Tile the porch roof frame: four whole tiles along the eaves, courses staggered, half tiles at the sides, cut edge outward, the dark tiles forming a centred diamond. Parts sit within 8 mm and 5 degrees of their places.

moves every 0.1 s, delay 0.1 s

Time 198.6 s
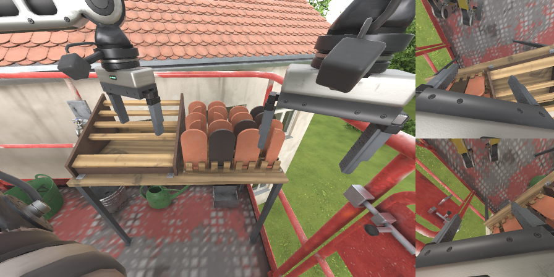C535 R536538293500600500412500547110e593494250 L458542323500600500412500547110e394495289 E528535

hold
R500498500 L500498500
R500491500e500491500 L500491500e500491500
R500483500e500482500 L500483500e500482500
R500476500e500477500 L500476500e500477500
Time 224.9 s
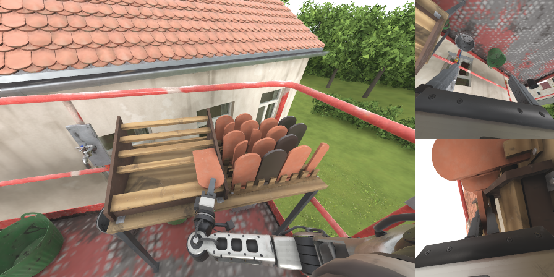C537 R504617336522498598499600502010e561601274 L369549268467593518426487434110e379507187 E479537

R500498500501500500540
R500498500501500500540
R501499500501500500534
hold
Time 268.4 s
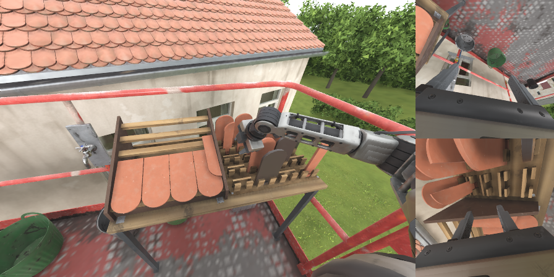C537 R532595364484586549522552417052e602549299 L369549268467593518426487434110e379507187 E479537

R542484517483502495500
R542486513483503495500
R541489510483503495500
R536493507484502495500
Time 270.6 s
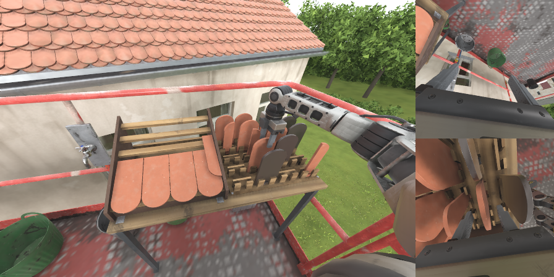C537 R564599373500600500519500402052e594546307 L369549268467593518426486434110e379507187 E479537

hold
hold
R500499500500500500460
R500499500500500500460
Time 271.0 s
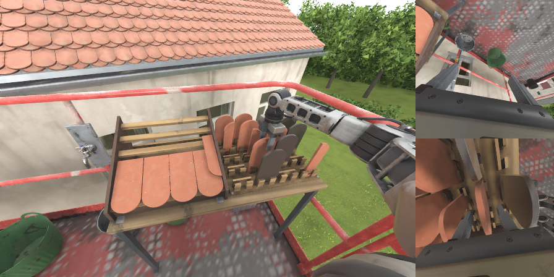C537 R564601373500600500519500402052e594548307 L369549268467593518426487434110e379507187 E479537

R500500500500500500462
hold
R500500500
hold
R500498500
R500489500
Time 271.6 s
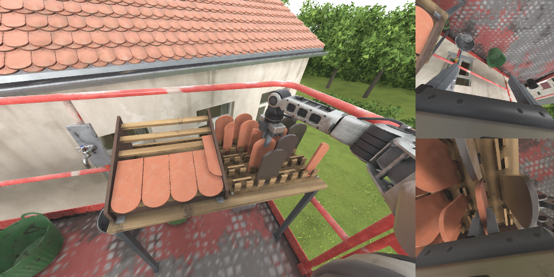C537 R564601373500600500519500402010e594547307 L369549268467593518426487434110e379507187 E479537

R500478500
R499466500
R498459500501500500500
R492456498507500502500
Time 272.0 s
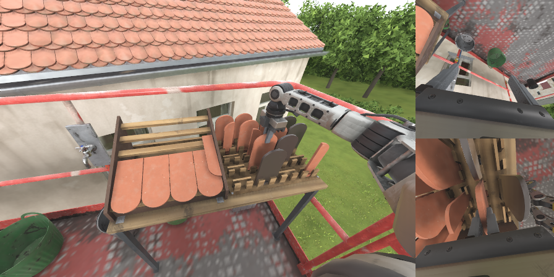C537 R564596373500600500519500402010e594545308 L369549268467593518426486434110e379507187 E479537

R483457495514501503500
R474461491518502503500
R468465490519501503500
R464471490518500504500
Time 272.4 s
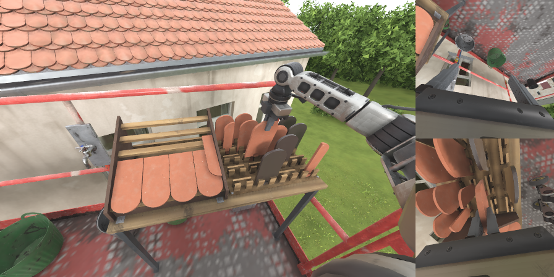C537 R557576371498598517517517403010e599541305 L369549268467593518426486434110e379507187 E479537

R463476490518500504500
R461482490519500504500
R460487491519500504500e498500502
R459493491518500504500
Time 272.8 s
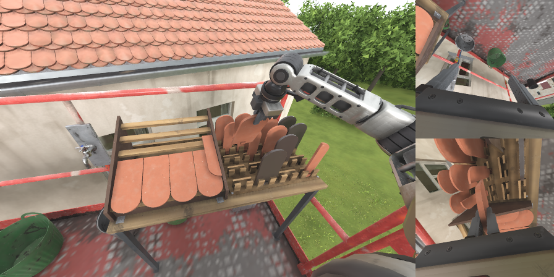C537 R544567367494591541516541410010e601540303 L369549268467593518426486434110e379507187 E479537

R459496491519499504500
R460501490519498504500
R461504490519498504500
R461509491519499504500
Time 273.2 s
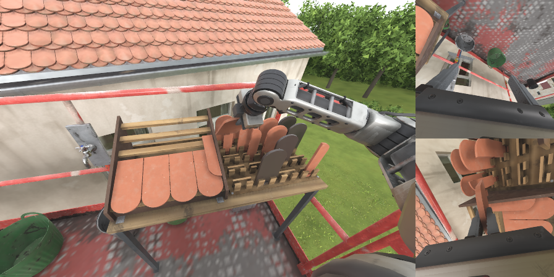C537 R524565363489573567513568428010e597543306 L369549268467593518426486434110e379507187 E479537

R461512491519499504500
R463515490519499504500
R465518490519499504500
R466522489519499504500
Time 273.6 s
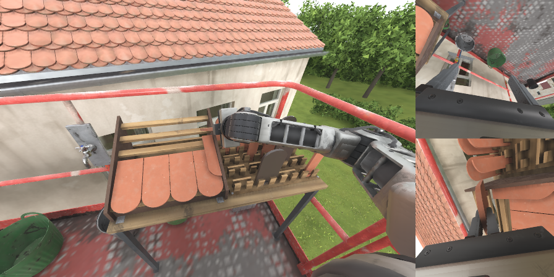C537 R508570359484552584510586449010e587554310 L369549268467593518426486434110e379507187 E479537

R468525489519499504500
R470529489520499504500e473531496
R472531488520499504500e473530493
R476532487518500504500e474529490
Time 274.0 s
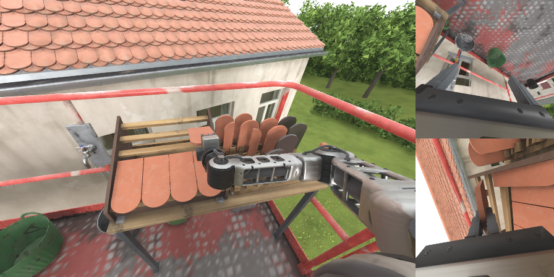C537 R494582354481526595505597475010e576568310 L369549268467593518426487434110e379507187 E479537

R482532488517500504500e476527488
R488528490515500503500e482521489
R493522492511500502500
R497510495506500501500
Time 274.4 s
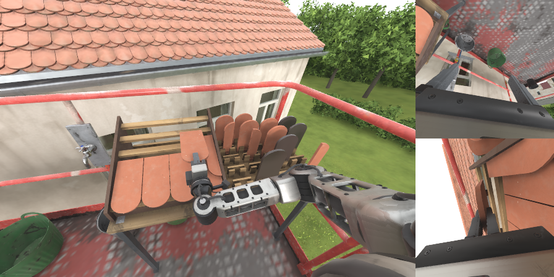C537 R486597349481502598500600498010e566579305 L369549268467593518426487435110e379507187 E479537

R500502498503500500500
hold
hold
R499506503503500501500
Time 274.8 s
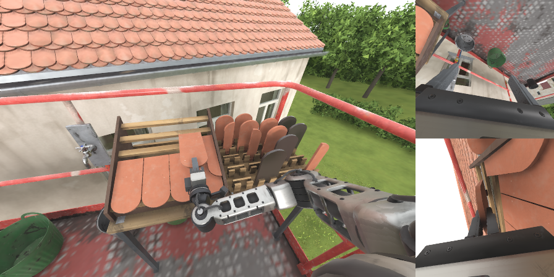C537 R485600348481498598499600502010e564581304 L369549268467593518426486434110e379507187 E479537

R497513506504500501500
R498516505
R499514503
R502511500
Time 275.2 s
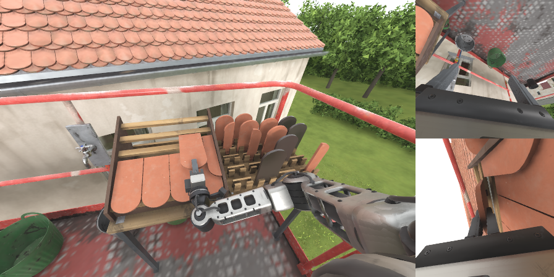C537 R484604350481495598499600505010e562583303 L369549268467593518426487435110e379507187 E479537

R503507499502500500540
R502503499502500500540
R501502499501501500528
hold
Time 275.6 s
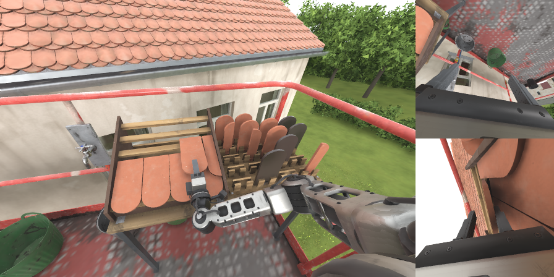C537 R485608350480494598499600506050e562584302 L369549268467593518426487434110e379507187 E479537

R500500500500500500500
hold
hold
R500503500496500499500
R500506500492500498500
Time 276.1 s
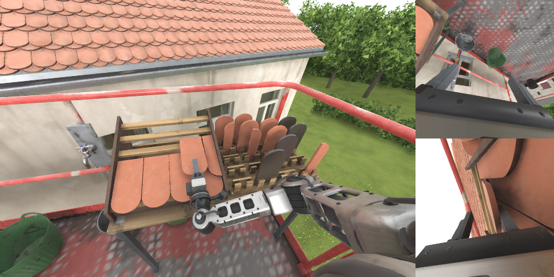C537 R485609350481495598499600505053e562584301 L369549268467593518426487434110e379507187 E479537

R501508500490500498500
R501509498489500498500
R502512491486500498500e505497502
R503513483483500497500
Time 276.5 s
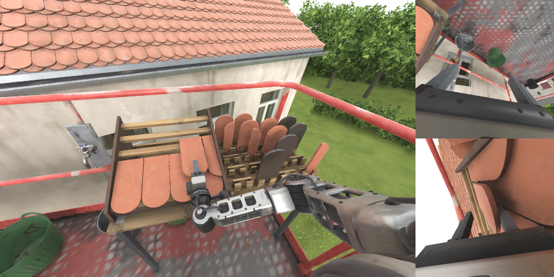C537 R485612350481508598501600493053e563584302 L369549268467593518426487434110e379507187 E479537

R504513477482500496500
R506511476482500496500
R510500486483499497500
R515488499484499498500
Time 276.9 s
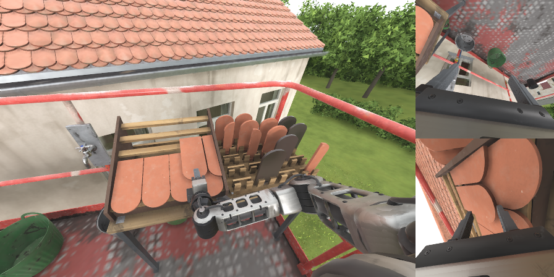C537 R487617342482533593506594467052e566583301 L369549268467593518426487434110e379507187 E479537

R523479511484499498500
R530475518483498497500
R535474523482498497500e537459511
R537476525481499497500
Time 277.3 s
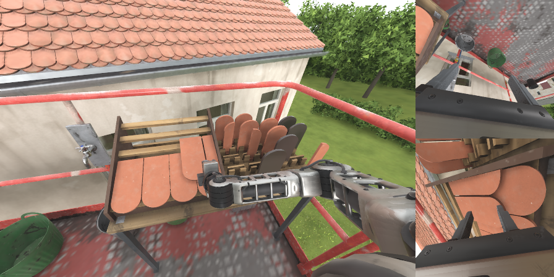C537 R498608346481558579511581443052e578574305 L369549268467593518426487435110e379507187 E479537

R539478525481499497500
R541481524482499498500
R542483524482499499500
R543484523482499499500
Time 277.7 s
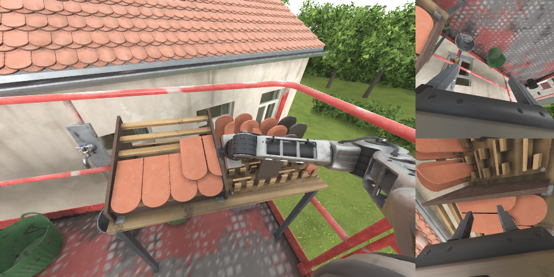C537 R515599356483577561515563424052e593556305 L369548268467593518426487434110e379507187 E479537

R544485522482499499500
R545487521482499499500
R546489520483499499500
R547490518484499500500
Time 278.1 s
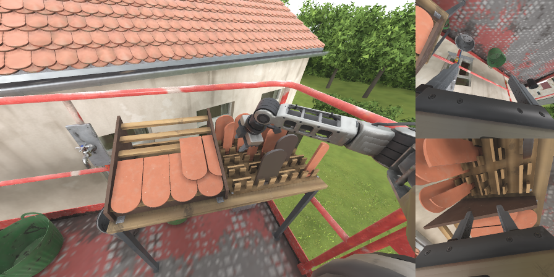C537 R534592366483591538516541410052e601546302 L369548268467593518426487434110e379507187 E479537

R549492516485499500500
R550492515486499500500
R550493514487499500500
R550494512488499500500
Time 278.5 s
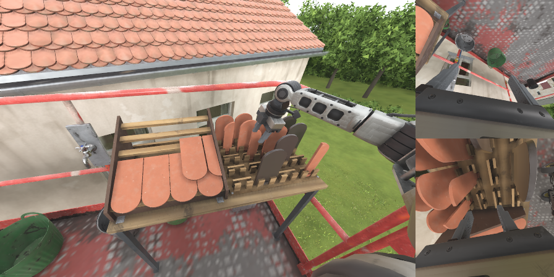C537 R553589372482596520517523404052e602543301 L369548268467593518426487435110e379507187 E479537

R552496510489499500500
R553496509490499500500e491493509
R550496507492499501500e490492510
R546497505494500501500e489493511
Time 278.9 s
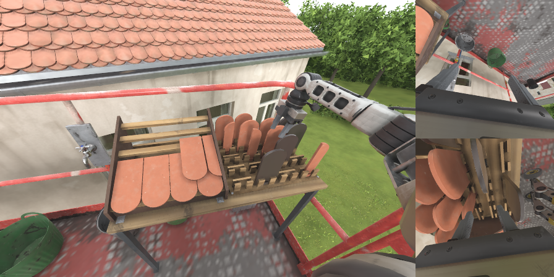C537 R577586377480598502519505402052e599541305 L369549268467593518426487434110e379507187 E479537

R537500503496500500500
R527502502497500499500
R515502501
R505501500
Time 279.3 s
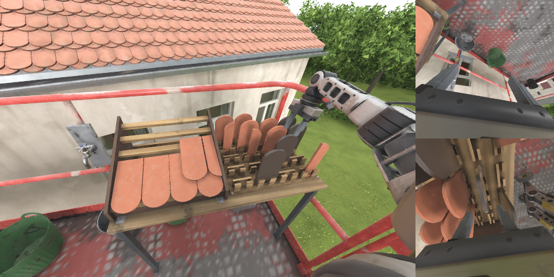C537 R591586378479598495519500402052e594539309 L369549268467593518426487434110e379507187 E479537

hold
hold
R500519500
R500536500501500500500
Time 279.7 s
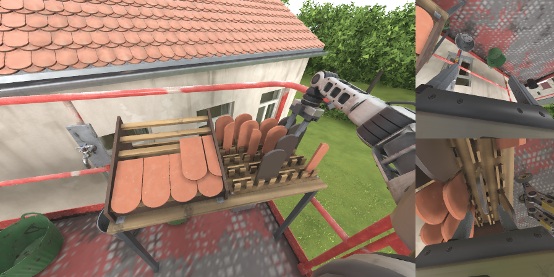C537 R592587378480598496519500402052e594539309 L369549268467593518426487434110e379507187 E479537

R500537500
R500526501
R499514500
hold
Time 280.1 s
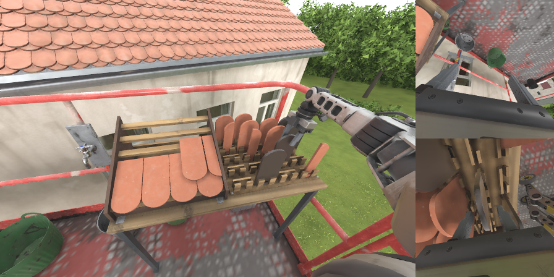C537 R592601378480598496519500402052e594544309 L369549268467593518426487434110e379507187 E479537

hold
R501500500500500500460
R500500500500500500460
R500500500500500500460
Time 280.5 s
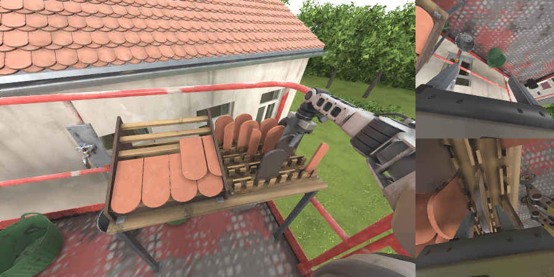C537 R592601378480598497519501402048e594544309 L369549268467593518426487434110e379507187 E479537

R500500500500500500483
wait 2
R500498500
R500489500
R500478500
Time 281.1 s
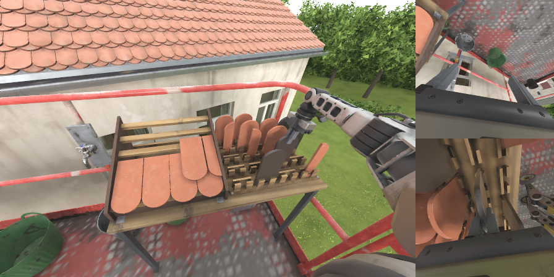C537 R592601378480598496519500402010e594544309 L369549268467593518426487434110e379507187 E479537

R500466500
R498459499
R489457496501500501500
R477458493503500501500e514488490
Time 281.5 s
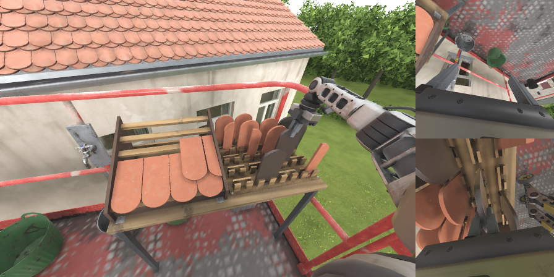C537 R592589378480598496519500402010e595540308 L369549268467593518426486434110e379507187 E479537

R467461490504500501500e515490488
R460464489505500501500
R455468489507500501500
R452472489509499501500
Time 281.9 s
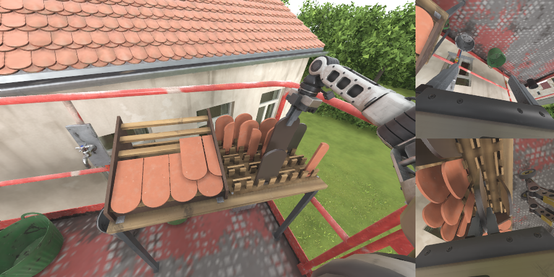C537 R579573374479598502519506402010e600536304 L369549268467593518426486434110e379507187 E479537

R451476488510499502500
R450480488511499502500
R448484489513499502500
R447487490514498502500
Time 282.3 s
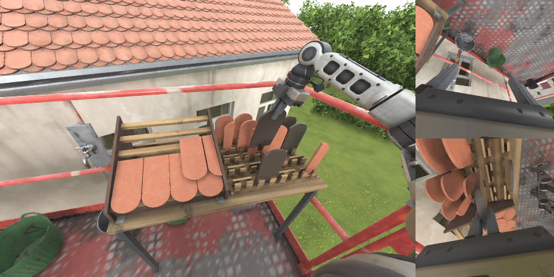C537 R558563370478596516520520404010e603536302 L369548268467593518426486434110e379507187 E479537

R446490489515498503500e497500503
R446494489516498503500e496501504
R445497489516498503500e493504507
R445500489517498503500
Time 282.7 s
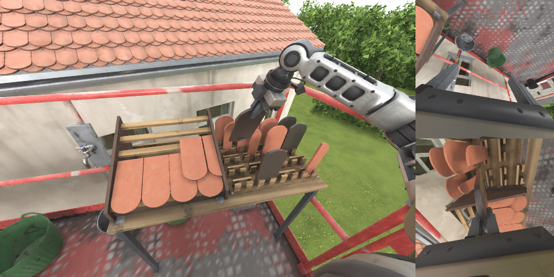C537 R535559365475590536521542412010e601536303 L369549268467593518426486434110e379507187 E479537

R446504490518498504500
R448508489518498504500
R449510489518498505500
R450512489519498505500
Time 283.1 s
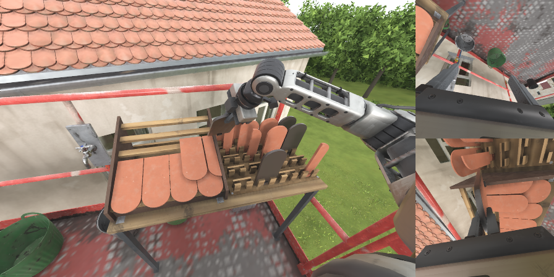C537 R512562361470576557520564426010e594541308 L369549268467593518426486434110e379507187 E479537

R452514488519498505500
R453516488519499505500
R455518488519499505500e464528509
R456521488519499505500e464530505
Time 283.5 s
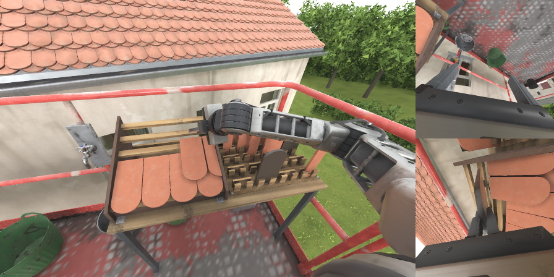C537 R491569356464556575516583446010e582551314 L369549268467593518426486434110e379507187 E479537

R458523488519499505500e463533500
R460526487519500505500e463535495
R463529487519501506500e463535491
R465531486519501506500
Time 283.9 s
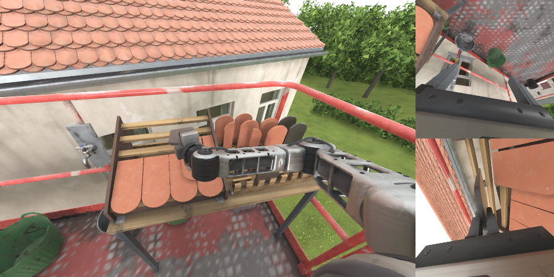C537 R472579351460531586510595471010e566565315 L369549268467593518426486434110e379507187 E479537

R470532486517501505500
R475531487515501504500
R483528490513501503500
R490522492510501503500
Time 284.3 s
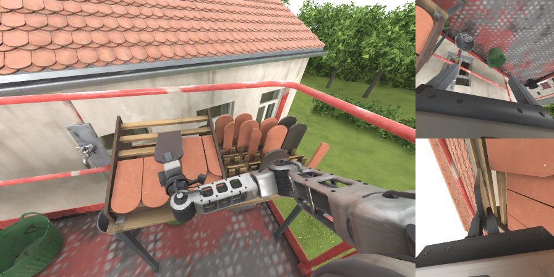C537 R459593345460506591502600494010e551578308 L369548268467593518426487434110e379507187 E479537

R496511495506501502500
hold
R501498500502500500500
hold
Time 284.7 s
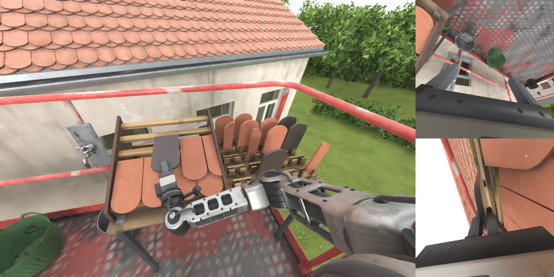C537 R456599342461498592499600502010e546583304 L369548268467593518426486434110e379507187 E479537

R500499501
R498505504503500500500
R497512506e493501499
R498516505503500501500e493502497
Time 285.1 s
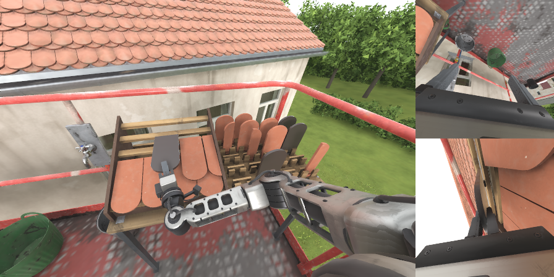C537 R456600343461497592500600503010e546583304 L369548268467593518426487434110e379507187 E479537

R500514503
R502511500
R503508498501500500540
R502503499501500500540
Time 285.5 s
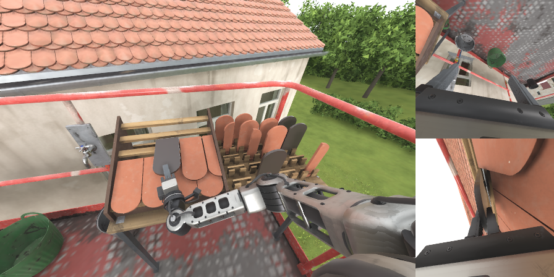C537 R456607345461496592499600504010e544584303 L369549268467593518426486434110e379507187 E479537

R501501500501500500534
hold
hold
hold
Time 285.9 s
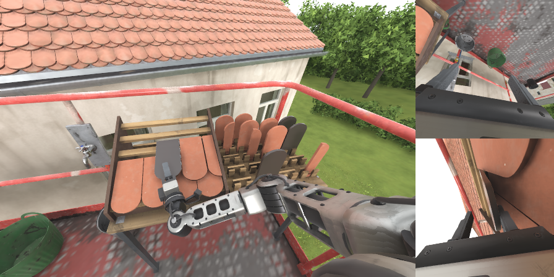C537 R456608344460495592499600505052e544585303 L369549268467593518426487434110e379507187 E479537

R500504500496500499500
R500508500492500498500
R500509499490500498500
R501509498489500498500
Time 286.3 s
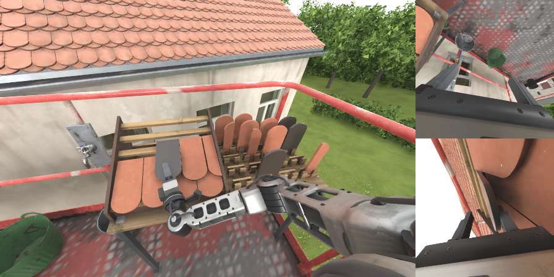C537 R456610345460500592500600500052e545585303 L369549268467593518426487434110e379507187 E479537

R502511491486500497500
R503514483483500497500
R504514477482500497500e506501499
R506511476482500496500
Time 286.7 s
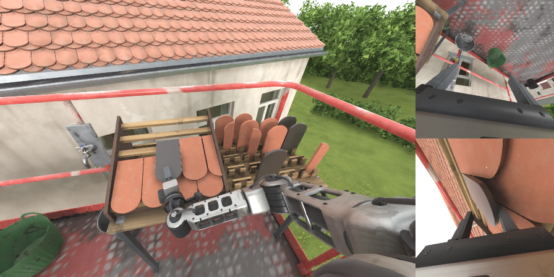C537 R457615341461520590504598480052e547585302 L369549268467593518426487434110e379507187 E479537

R510499485483500496500
R516488497485501496500
R525479509485501497500
R532475516484501496500
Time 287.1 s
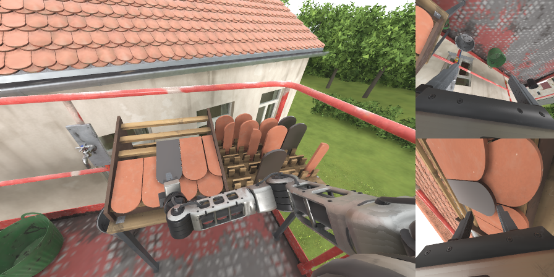C537 R461615335463544582509589456052e552584304 L369549268467593518426487434110e379507187 E479537

R537474521483500496500e536471518
R539476522483500496500e537468515
R540479523484501497500e537468510
R540481523485501497500
